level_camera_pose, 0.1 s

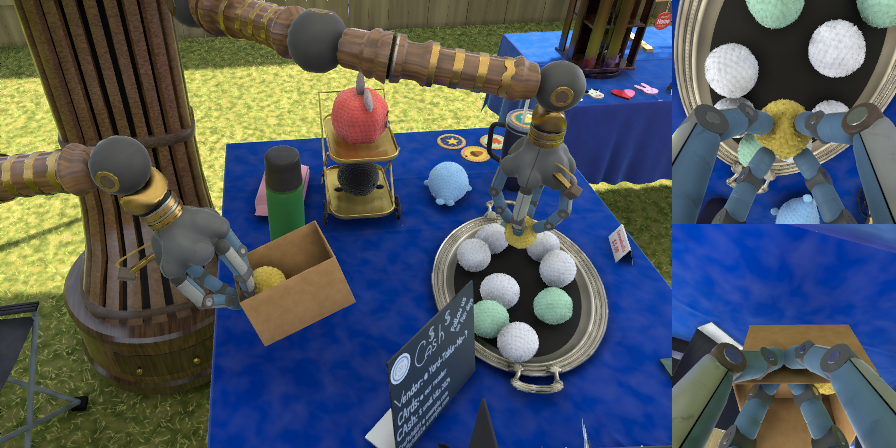R -160 685 656, 50 86 -5, 40 -18 90, 5, tips 0 -12 179, 12 0 178, 0 12 179, -12 0 179. L 366 706 875, 0 100 0, -52 0 -85, 35, tips 0 29 179, 28 0 178, 0 -26 179, -27 0 178. Camera 844, 0 63 77, 100 0 0
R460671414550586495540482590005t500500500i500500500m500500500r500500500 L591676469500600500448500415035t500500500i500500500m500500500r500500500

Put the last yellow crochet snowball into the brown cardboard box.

R460671414550586495540482590000t498509495i490505494m504489494r512493493 L591676469500600500448500415023t500499500m500501500r502500500
